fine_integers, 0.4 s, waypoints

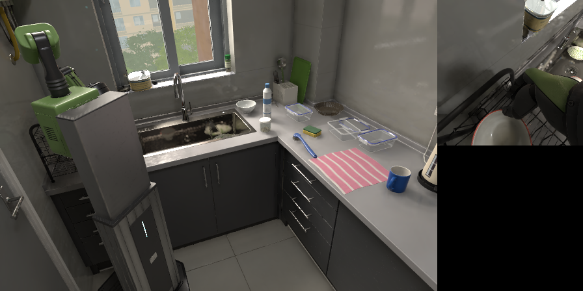R 682 -457 1133, 57 20 -79, -25 -88 -40, 22, tips 15 28 125, 21 66 126, 4 66 125, -13 66 122. Base. Camera -915 585 1710, 43 -74 -51, -89 -46 -8
68165,-45685,113266,-26526,5242,-7891,2233,1513,2836,12450,2053,6566,12585,428,6573,12489,-1291,6617,12191,0,0,0

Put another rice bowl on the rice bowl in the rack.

68033,-46051,115008,-26520,5154,-7935,2165,1465,2827,12398,2053,6559,12586,431,6567,12487,-1289,6637,12197,-26,0,-1
